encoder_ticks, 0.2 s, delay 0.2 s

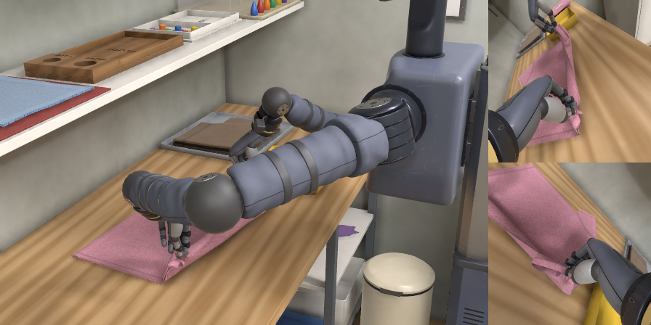R joints 40 24 -47 117 29 -103 48, 476 -82 110, -17 -2 -99, 98 14 -17, 0, tips 13 41 124, 22 51 126, 3 51 125, -12 47 122, -28 49 110. L joints 74 57 -93 91 117 -55 -61, 493 227 63, -9 -2 -100, -14 99 0, 0, tips 14 -37 125, 22 -50 126, 6 -51 125, -12 -47 122, -27 -49 109. Torso joints 723. Base. Camera -191 1288 798, 41 -83 -39, -90 -44 -2
2498,2322,1515,3379,2377,873,2590,0,13,41,124,22,51,126,3,51,125,-12,47,122,-28,49,110,2885,2699,992,3086,3378,1423,1350,0,14,-37,125,22,-50,126,6,-51,125,-12,-47,122,-27,-49,109,723,0,0,2048

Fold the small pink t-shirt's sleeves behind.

2508,2315,1520,3353,2390,874,2579,0,20,79,102,18,27,114,5,40,119,-12,48,122,-28,49,110,2886,2688,993,3069,3382,1412,1350,0,21,-78,102,18,-27,113,5,-40,119,-12,-48,122,-27,-49,109,723,0,0,2048
